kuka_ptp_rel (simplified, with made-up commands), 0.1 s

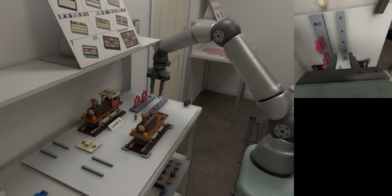R joints 13 40 -11 78 17 68 62, 610 -172 107, 0 16 -99, -100 2 1, 37. Torso joints 454. Base. Camera 165 837 591, 40 -81 -43, -89 -46 4

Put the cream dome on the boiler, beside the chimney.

PTP_REL {A1 1.90, A2 2.58, A3 -0.40, A4 -3.62, A5 1.11, A6 1.07, A7 0.85}
